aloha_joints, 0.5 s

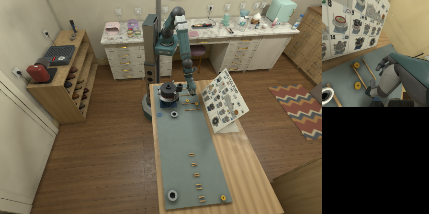R joints 62 38 100 5 -8, 355 -542 1000, -7 -4 -100, 56 -83 0, 19, tips 17 23 107, 17 71 108, 6 43 74. Torso joints 720. Base. Camera 317 -1447 1921, -14 61 -78, 98 21 0
[1.089, 0.667, 1.741, 0.088, -0.144, 0.20, 0.017, 0.023, 0.107, 0.017, 0.071, 0.108, 0.006, 0.043, 0.074, 0.720, 0.000, 0.000, 0.000]

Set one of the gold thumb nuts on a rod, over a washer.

[1.122, 0.805, 1.757, -0.070, -0.143, 0.20, 0.017, 0.023, 0.107, 0.017, 0.071, 0.108, 0.006, 0.043, 0.074, 0.720, 0.000, 0.000, 0.000]
